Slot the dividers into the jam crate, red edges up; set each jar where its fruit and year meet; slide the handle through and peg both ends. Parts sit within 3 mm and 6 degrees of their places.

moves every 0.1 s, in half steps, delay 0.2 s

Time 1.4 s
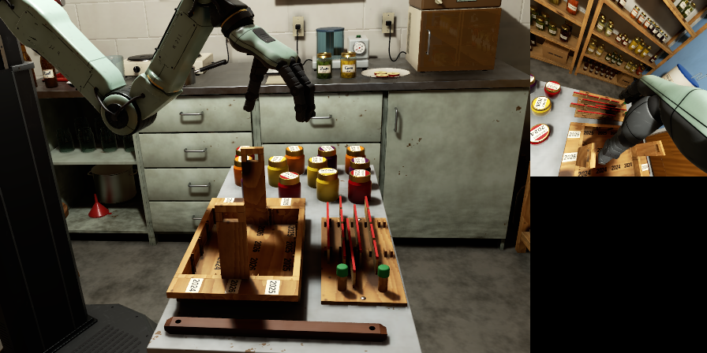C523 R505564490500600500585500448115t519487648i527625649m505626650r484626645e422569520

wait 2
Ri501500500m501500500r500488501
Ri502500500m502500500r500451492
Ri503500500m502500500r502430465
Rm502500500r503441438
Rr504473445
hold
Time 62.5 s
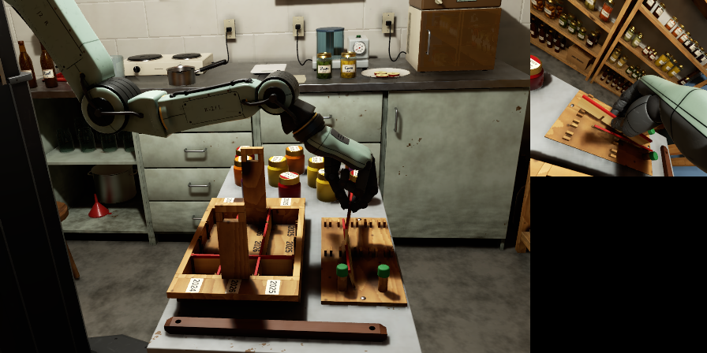C523 R538609471504600499597495476000t519548648i531565650m508565649r487552567e422560492

R461496493497534501500
R459496492497534501500
R459496492497536501500
R459496492497536501500
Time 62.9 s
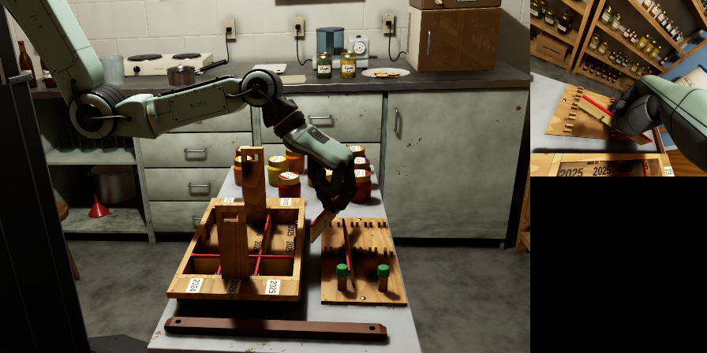C523 R527607469504600496586494449000t519548648i531565650m508565649r487552567e413564497

R460496494497534501500
R461496493497534501500
R459498492498534504500
R459498492498534504500
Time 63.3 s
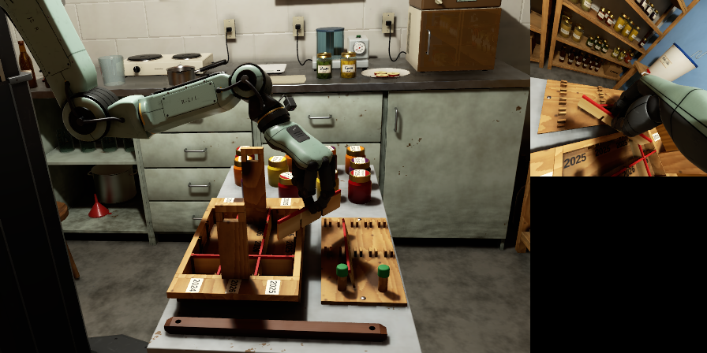C523 R518607467503600493569493428000t519548648i531565650m508565649r487552567e408565499

R461498493498534504500
R460496494498534504500
R458496493498536504500
R459498492499536502500
